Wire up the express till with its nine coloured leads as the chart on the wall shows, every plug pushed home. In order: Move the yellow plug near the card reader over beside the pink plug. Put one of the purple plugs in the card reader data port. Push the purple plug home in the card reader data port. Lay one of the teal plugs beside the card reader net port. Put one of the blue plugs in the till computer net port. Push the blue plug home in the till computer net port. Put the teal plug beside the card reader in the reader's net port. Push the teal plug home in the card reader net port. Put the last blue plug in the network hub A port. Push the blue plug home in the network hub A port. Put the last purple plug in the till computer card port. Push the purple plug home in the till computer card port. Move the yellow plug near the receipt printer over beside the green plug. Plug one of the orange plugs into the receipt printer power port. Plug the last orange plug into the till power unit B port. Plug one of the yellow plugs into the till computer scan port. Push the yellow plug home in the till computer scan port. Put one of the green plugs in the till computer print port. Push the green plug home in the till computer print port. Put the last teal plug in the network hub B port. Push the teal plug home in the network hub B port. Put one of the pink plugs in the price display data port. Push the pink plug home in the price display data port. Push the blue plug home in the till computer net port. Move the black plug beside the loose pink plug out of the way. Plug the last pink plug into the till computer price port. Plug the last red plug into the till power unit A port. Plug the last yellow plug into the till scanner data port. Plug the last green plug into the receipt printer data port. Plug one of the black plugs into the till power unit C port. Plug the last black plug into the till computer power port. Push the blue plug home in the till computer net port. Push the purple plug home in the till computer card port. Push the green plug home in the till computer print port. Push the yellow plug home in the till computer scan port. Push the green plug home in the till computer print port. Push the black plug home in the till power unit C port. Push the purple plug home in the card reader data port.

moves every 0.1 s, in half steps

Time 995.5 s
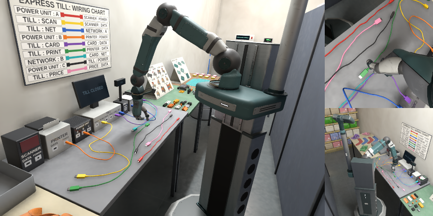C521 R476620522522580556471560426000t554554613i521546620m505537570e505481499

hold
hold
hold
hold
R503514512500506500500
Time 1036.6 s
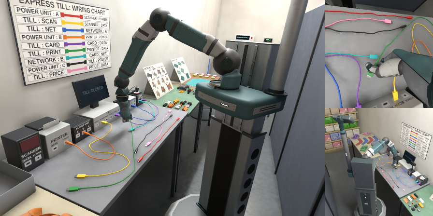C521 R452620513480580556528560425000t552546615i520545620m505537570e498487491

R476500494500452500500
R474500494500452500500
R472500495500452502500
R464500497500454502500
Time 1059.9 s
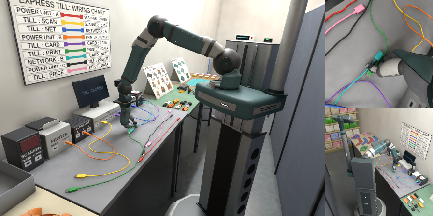C521 R461631515523580555469560426000t550547617i521546619m505537570e495495495

R501518498
R500512500
R500506500
hold
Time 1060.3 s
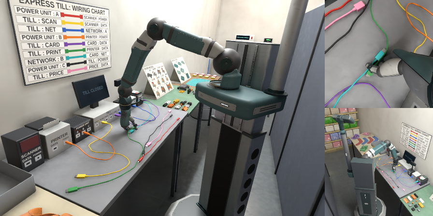C521 R461633515523580555469560426000t550546617i521545618m505537570e495497495

hold
R498504500
R496502501
R495502503
R493502504
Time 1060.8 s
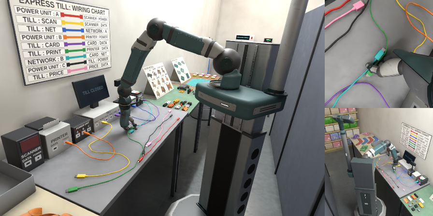C521 R460633515523580555469560426000t551546617i521544618m505537570e494497495

R493502504
R492500502
R492498502
R492494502
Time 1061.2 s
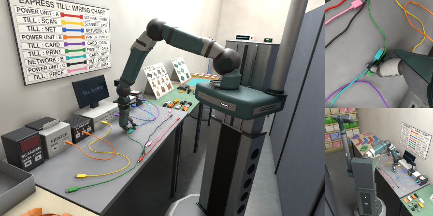C521 R459633515523580555469560426000t550547617i521545618m505537570e494498495

R492488502
R492482502
R493480504
R493482504
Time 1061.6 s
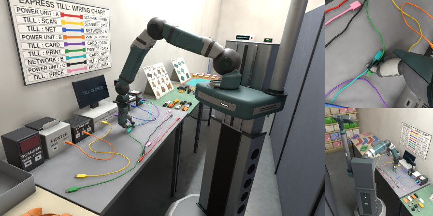C521 R457630516523580555469560426000t550547617i521546619m505537570e495496495

R494488501
hold
hold
R500500500
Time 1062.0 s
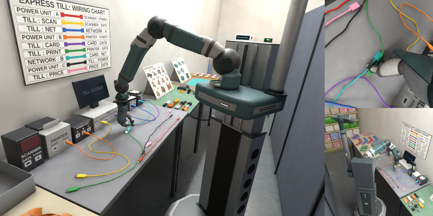C521 R456629516523580556469560426000t550547617i521546619m505537570e495495495

R498498500500498500500
R493492496500486500500
R485486491500474500500
R483482490500468500500
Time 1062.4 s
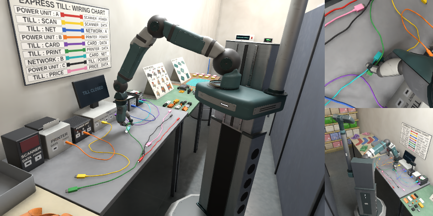C521 R454627515516580558479560423000t550547617i521546619m505537570e495494494

R484482492500464500500
R486486493500462500500
R488490493500462500500
R490492492500464500500
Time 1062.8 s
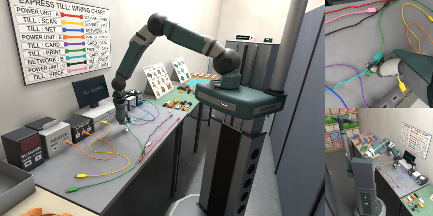C521 R450624514499580560501560420000t550547617i521546619m505537570e495492491

R492494494500464500500
R495496495500462500500
R495496495500462500500
R493496496500464500500
